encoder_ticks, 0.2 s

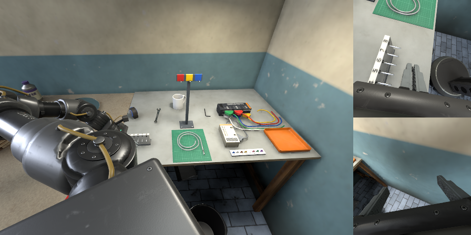R joints 8 106 13 135 -60 -13 -48, 474 -465 370, 78 -1 -63, 7 -99 10, 110. L joints 83 128 -116 110 -33 23 -136, 179 606 77, 54 -30 -79, -48 -88 0, 4. Torso joints 775. Base. Head 58 38. Camera 94 73 644, 41 67 -62, 85 -53 0
2139,3249,2197,3587,1367,1899,1505,110,2989,3510,727,3297,1673,2309,503,4,775,0,0,2048,2710,2484

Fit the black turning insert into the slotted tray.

2138,3251,2198,3588,1368,1899,1506,110,2997,3447,745,3372,1670,2193,598,0,775,0,0,2048,2709,2484
